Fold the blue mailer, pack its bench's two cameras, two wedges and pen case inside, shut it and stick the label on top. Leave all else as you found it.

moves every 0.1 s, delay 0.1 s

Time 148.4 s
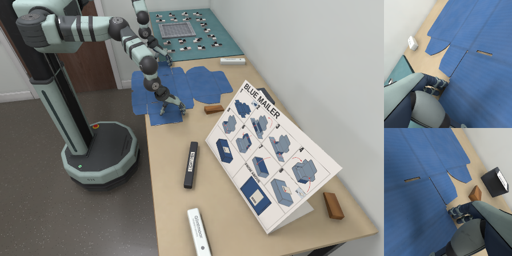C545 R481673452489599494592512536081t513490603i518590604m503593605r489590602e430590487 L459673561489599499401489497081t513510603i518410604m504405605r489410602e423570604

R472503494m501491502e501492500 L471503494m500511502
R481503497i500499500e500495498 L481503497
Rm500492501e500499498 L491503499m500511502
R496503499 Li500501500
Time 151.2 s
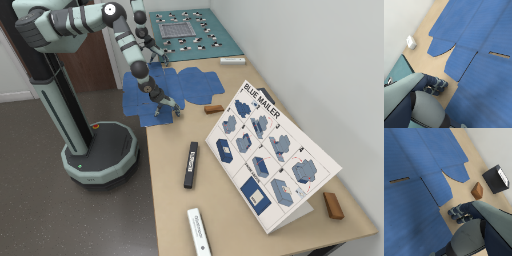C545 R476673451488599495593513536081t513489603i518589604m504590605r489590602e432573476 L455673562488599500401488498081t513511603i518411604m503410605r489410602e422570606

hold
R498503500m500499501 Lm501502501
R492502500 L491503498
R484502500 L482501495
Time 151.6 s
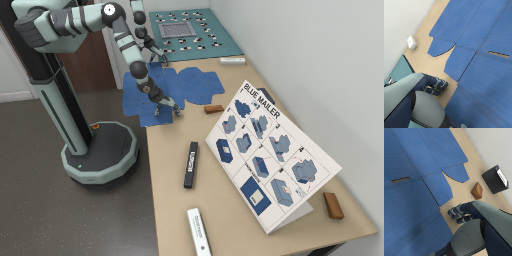C545 R476673451489599495593512536081t513489603i518589604m503591605r489590602e432574476 L455673562489599500401489498081t513511603i518411604m503409604r489410602e422571606

R480502499 L477501494500500503500m501505502
R480501497500499502500m501494502 L478501495500499503500m501507503
R486501498m501492502 L485501497m501508503
Rm500492502 L492502498500500502500m501509503
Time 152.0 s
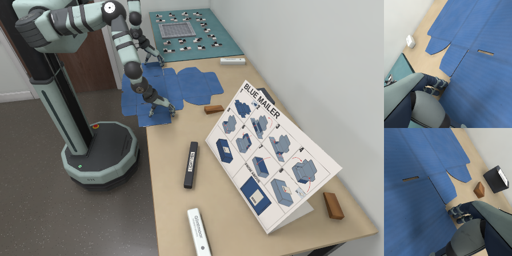C545 R470673450489599495592512536081t513489603i518589604m503594604r489590602e432572477 L447673560488599499401488497081t513511603i518410604m503405604r489410602e423570604

R497502500m500492502 L496502500m501510502
Rm500492502 Lm501510502
R497499499m501492502 L497499501m500510502
R500481500m501491502 L503483503m500510502
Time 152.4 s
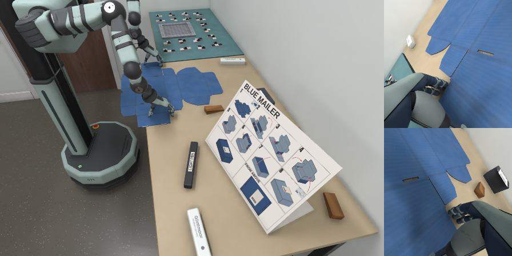C545 R469673450489599495592512536081t513489603i518589604m503590605r489590602e432572477 L447672560488599500401488497081t513511603i518410604m504411606r489410602e423570604

R502464503e492468503 L509466508500501502500m500507501
R495464512500499500500m500502499e490463502 L510465517499504500500m500498499
R485476520501496499500m500505499e490469501 L508476526498506498500m500494499
R482489523503490499500m500505499e494482495 L505489526497510496500
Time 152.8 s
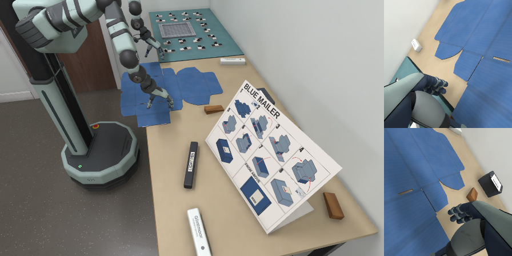C545 R468661454488599495592513538081t513490603i518589604m504585606r489590602e429561478 L451661565488599499401488501081t513510603i518410604m504415606r489410602e417562610

R482497523504484498500e498493492 L502497523496514493500
R479501525504482497500 L502500526496515492500
R473502530504482497500m500501500e499496498 L503500532496515492500
R470502533505483498500e498495496 L502500536496516492500e451526537
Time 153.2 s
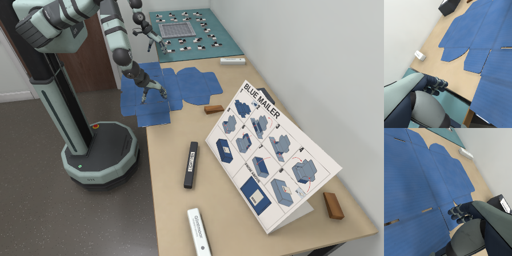C545 R460660465493600498581507558081t513489603i518589604m504589606r489590602e427555477 L453659577497600495402498521081t513511603i518410604m504411606r489410602e401566629

R470502533505483498500e499498499 L502501538496516491500
R471502533504482497500e500501502 L503501538496516491500
R472502532504482497500e500498497 L503500536496516492500
R472503532505483497500e501500497 L503501536496516492500
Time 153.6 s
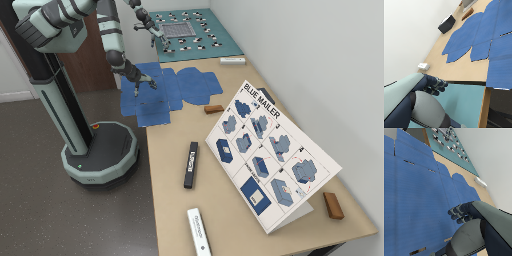C545 R447661481497600503563499578081t513489603i518589604m504590606r489590602e426554477 L455660593508599488411512544081t513511603i518410604m504411606r489410602e381577643

R471502532505483497500 L504501536496516492500
R471502532504483498500e500503503 L503501536496516492500
R471502532504483498500e501502499 L503500537495515492500
R471502532505482497500e502504502 L503500537495515492500
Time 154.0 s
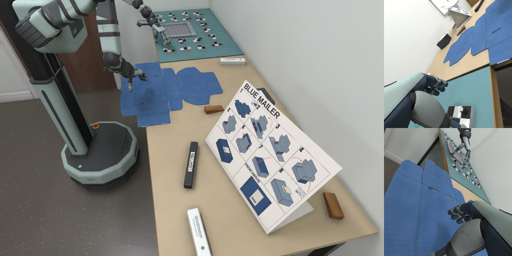C545 R433662497501600510537491592081t513489603i518589604m504590606r489590602e426554477 L458660612517596477428528564081t513511603i518410604m504411606r489410602e375582645

R472502531505482497500e502505501 L503500535496516492500
R473503530504484498500e501505503 L503500534496515493500
R475502528504485498500e502504500 L503499532496514493500
R482501519503489499500e502503498 L500500521498509495500
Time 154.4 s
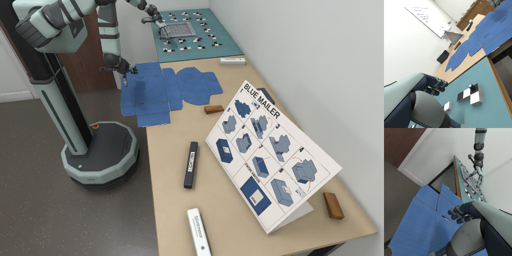C545 R423662510502599515515485598081t513489603i518589604m504590606r489590602e427556478 L460660625521592468446538575081t513511603i518410604m504411606r489410602e381584643

R492500507e501501499 L498500507
hold
L499498498500500500500
hold
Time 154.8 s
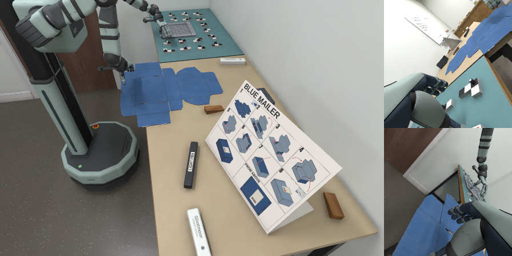C545 R420663514501599517508483598081t513489603i518589604m504590606r489590602e427556477 L460661629522591465452541577081t513511603i518410604m504411606r489410602e384589642

L499499499
hold
Lt508495502i500497499m499498499
Lt532476501i502487494m500490498r500496499
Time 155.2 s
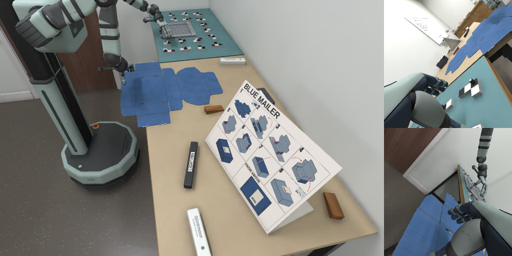C545 R420663514501599517508483598081t513489603i518589604m504590606r489590602e427556477 L460661629522591465452541577081t514510603i518410604m504411606r489410602e385589641

Lt549451489i503480488m500481496r498486494
Lt542430471i504475481m500472489r497480490
Lt509425460i504478481m500471482r497478487
Lt486445468i502487487r498486490
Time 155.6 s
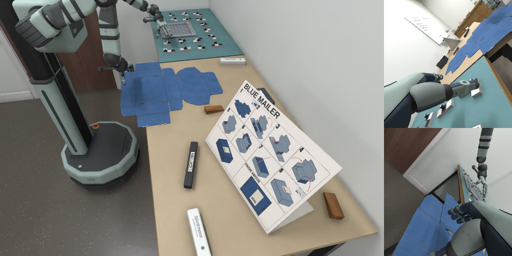C545 R420663514501598517509483598081t513489603i518589604m504590606r489590602e427556477 L460661629522591465452541577055t567456588i521390592m504387599r487394595e385589641

Lt480470482r499492493
Lt491491494i500499498m500496496r499496496
Lt494496498i500499498r499494494
Rt508505502i500504499m500501500 Li500499499
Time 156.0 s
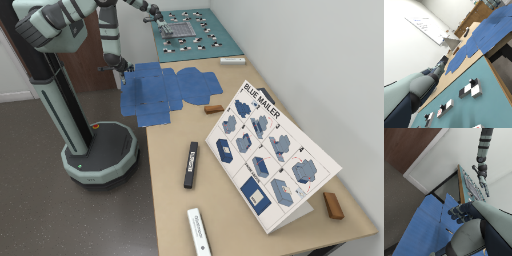C545 R420663514501598517509483598081t513489603i518589604m504590606r489590602e427556477 L460661629522591465452541577026t550415563i522380582m503372586r486382586e385589641

Rt533525500i502512494m500509498r500504499
Rt549551488i503520489m500519496r498514494 Lt499500501r500498498
Rt541571471i504524482m500528489r497520490 Lt500499500
Rt507575460i503521482m500529482r497522486
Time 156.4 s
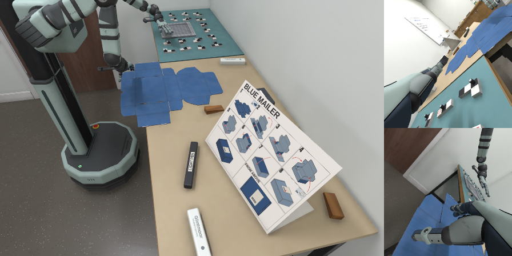C545 R420663514501598517509483598070t554521600i520603597m503603603r489598599e427556477 L460661629522591465451541577025t547413563i522380581m503371585r485378582e385589641

Rt487553469r498514490
Rm500510491r499508493 Lt501500500
Rt490509494r499507493 Lt499500500
Rt493504499i501503496m500502498 Lt501500500
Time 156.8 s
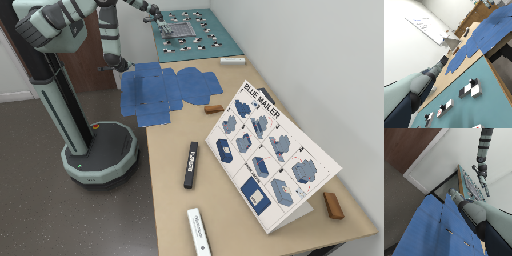C545 R420663514501598517509483598026t552584564i522617585m503628587r486617587e427556477 L460661629522591465452541577025t548413563i522380581m503371585r485378582e385589641

Rt496502499 Lt498499500 B500500494
Lt496498500 B500501480
Lt497499500 B500503463
B499504449
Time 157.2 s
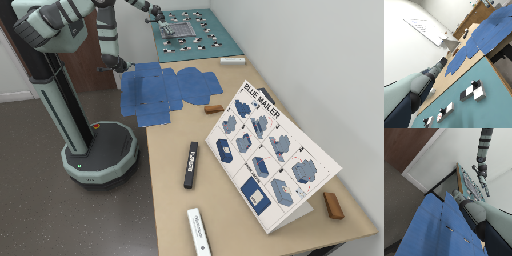C545 R420663511502599517513483598024t547587562i522618585m503629585r485621582e426556475 L464661624520591464455541579024t545412563i522380581m503371585r485378582e388589640

Lt501501500 B499504440
Lt502501500 B500504437
L498498499 B500505438
B499504446
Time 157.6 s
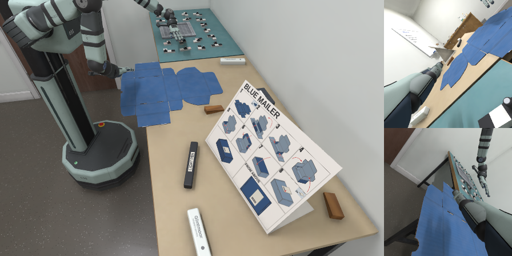C545 R417663498505598517530483594024t547587562i522618585m503629585r485621582e417556463 L481661602513591461470541586025t546413562i522380581m503371585r485378582e408589632

B499503458
B500502474
hold
hold
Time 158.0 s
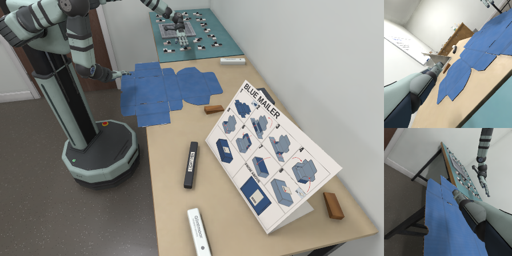C545 R414663491507598516540483590024t547587562i522618585m503629585r485621582e409556455 L489661587509591460480541589025t546413562i522380581m503371585r485378582e422589624

hold
hold
hold
R499517499 L499508496498500499500
R500535499 L500518494497500499500
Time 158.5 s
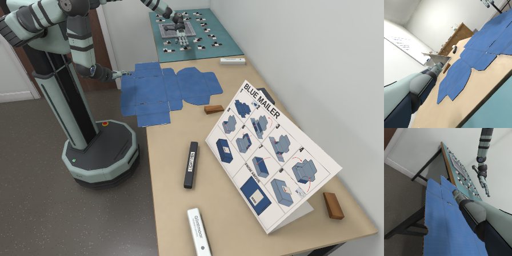C545 R414663491507598516540483590024t547587562i522618584m503629585r485621582e409556455 L489661588509591460479541589025t546413562i522380581m503371585r485378582e422589624

R501541499 L500523493496500499500
R500539498 L500521492496500499500
R498528499500500499500 L498513496498500499500
R498516499
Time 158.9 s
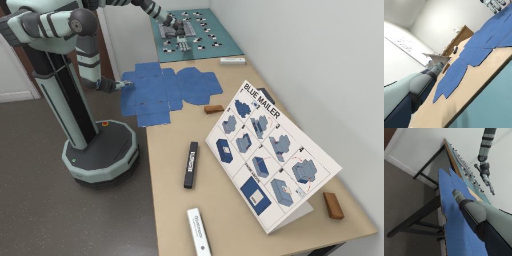C545 R414681491507599516540483590024t547587562i522618584m503629585r485621582e413576451 L490671585510589455480546586025t546413562i522380581m503371585r485378582e424601620

R498511500i500502497 L498498499
R498512500m500499501
R499512499i500502497
R499511499m501499502 L500499497
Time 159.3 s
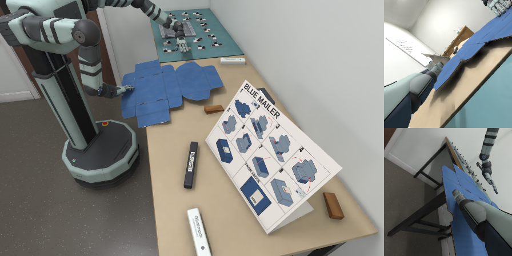C545 R414686491508598516541482590025t547587562i522618584m503630584r485622581e413581450 L490671585511588455480547586025t546413562i522380581m503371585r485378582e424601620

R499507500m501499502 L502501483499500500500
L504502468498500500500
Rm500499501r500498502 L505503462498500499500
Rm500501499 L506504461498500499500
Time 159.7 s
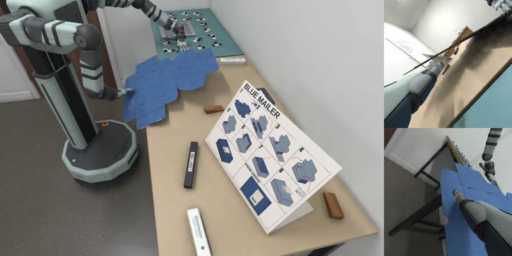C545 R414689491508598516540482590024t547587562i522618584m504629586r486623581e413583450 L491672577511588453480548585025t546413562i522380581m503371585r485378582e426602618

Rr499498503 L507505461497500499500
Rm499500500 L506505462497500499500
Rm500499501 L506505462497500499500
L506506462497500499500
